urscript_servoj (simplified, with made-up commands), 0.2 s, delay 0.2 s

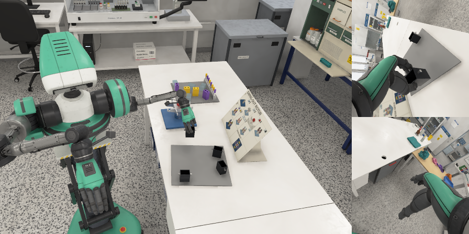R joints 106 23 -77 80 -110 91 -125, 556 -44 454, 0 0 -100, 100 0 0, 96, tips 15 -12 123, 21 106 124, 4 106 125, -13 107 122, -28 104 102. L joints -43 16 83 110 85 -86 -88, 91 617 151, 17 34 -93, -89 45 0, 33, tips 15 -22 124, 24 -70 126, 6 -70 125, -10 -43 56, -22 -42 51. Torso joints 416. Base. Camera 1168 -127 1245, -68 40 -61, 48 88 5
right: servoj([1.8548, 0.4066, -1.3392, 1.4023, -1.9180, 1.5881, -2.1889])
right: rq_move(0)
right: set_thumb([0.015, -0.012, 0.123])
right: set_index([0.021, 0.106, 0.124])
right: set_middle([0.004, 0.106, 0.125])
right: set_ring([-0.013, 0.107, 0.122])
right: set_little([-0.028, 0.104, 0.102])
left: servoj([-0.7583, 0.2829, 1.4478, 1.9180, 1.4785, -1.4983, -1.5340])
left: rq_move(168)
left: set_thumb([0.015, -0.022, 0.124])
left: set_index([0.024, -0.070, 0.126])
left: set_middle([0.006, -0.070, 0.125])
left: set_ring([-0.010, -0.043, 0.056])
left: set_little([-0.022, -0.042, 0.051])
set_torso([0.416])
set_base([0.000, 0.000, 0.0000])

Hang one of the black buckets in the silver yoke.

right: servoj([1.8548, 0.4074, -1.3393, 1.4033, -1.9183, 1.5880, -2.1887])
left: servoj([-0.8456, 0.2554, 1.6571, 1.7809, 1.5797, -1.5978, -1.6357])
left: rq_move(207)
left: set_thumb([0.017, -0.039, 0.120])
left: set_index([0.023, -0.060, 0.123])
left: set_middle([0.005, -0.061, 0.123])
set_base([0.000, 0.000, -0.0001])
